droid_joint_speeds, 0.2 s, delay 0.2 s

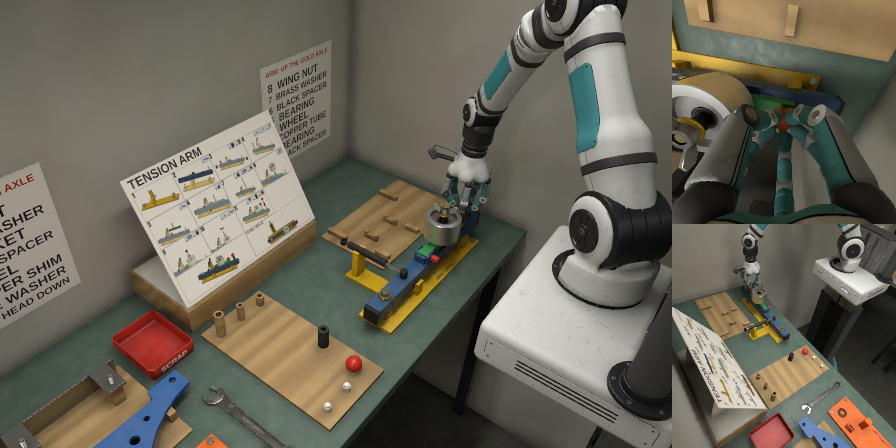R joints 40 36 111 5 36 91, 440 -299 133, 0 6 -100, -70 -71 -4, 18, tips 0 -17 147, 16 -5 146, 10 13 146, -9 14 146, -16 -8 147. Torso joints 834. Base. Camera -17 802 953, 49 -62 -61, -78 -63 2

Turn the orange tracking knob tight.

[-0.02, 0.01, -0.02, -0.05, 0.04, 2.03, 0.86, 0.000, 0.000, 0.000, 0.000, 0.000, 0.000, 0.001, 0.009, 0.005, 0.000, 0.000, 0.000, -0.002, 0.007, -0.003, 0.000, 0.000, 0.000, 0.00]
